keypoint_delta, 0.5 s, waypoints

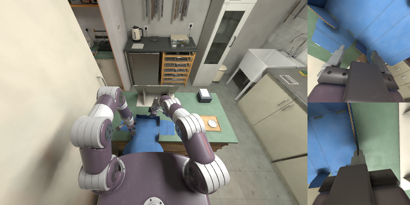R -23 863 519, -25 97 3, 10 -1 100, 3. L -179 826 370, -1 100 1, 46 1 -89, 84. Base. Head 0 52. Camera 1793, 0 79 62, 100 0 0

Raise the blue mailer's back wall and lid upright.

R500503500500501504499501495 L497500492445500487559502509 B500501500 E501500
